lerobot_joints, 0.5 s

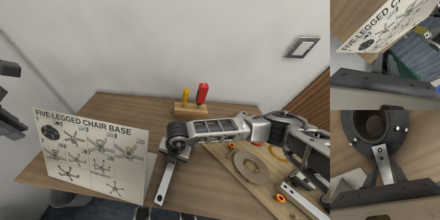R joints 61 24 -95 114 -121 86 115, 298 -35 35, -1 1 -100, -38 -93 0, 44. L joints 105 94 -81 131 -74 108 -23, 269 360 300, 0 -1 -100, -89 -46 0, 14. Torso joints 435. Base. Head 0 46. Camera 121 0 529, 69 0 -72, 0 -100 0
{"right_j1.pos": 61.1, "right_j2.pos": 23.7, "right_j3.pos": -94.8, "right_j4.pos": 114.0, "right_j5.pos": -120.6, "right_j6.pos": 86.0, "right_j7.pos": 114.5, "right_grip.pos": 40, "left_j1.pos": 105.2, "left_j2.pos": 93.9, "left_j3.pos": -80.9, "left_j4.pos": 131.3, "left_j5.pos": -73.9, "left_j6.pos": 108.4, "left_j7.pos": -22.8, "left_grip.pos": 13, "t1.pos": 435.3, "forward.pos": 0.0, "left.pos": 0.0, "turn_left.pos": 0.0, "pan.pos": 0.1, "tilt.pos": 46.0}

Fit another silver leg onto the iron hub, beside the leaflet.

{"right_j1.pos": 63.6, "right_j2.pos": 41.4, "right_j3.pos": -87.3, "right_j4.pos": 127.0, "right_j5.pos": -115.0, "right_j6.pos": 89.9, "right_j7.pos": 123.6, "right_grip.pos": 40, "left_j1.pos": 105.2, "left_j2.pos": 94.0, "left_j3.pos": -80.9, "left_j4.pos": 131.3, "left_j5.pos": -73.9, "left_j6.pos": 108.4, "left_j7.pos": -22.8, "left_grip.pos": 13, "t1.pos": 435.3, "forward.pos": -0.1, "left.pos": 0.0, "turn_left.pos": 0.0, "pan.pos": 0.1, "tilt.pos": 46.0}
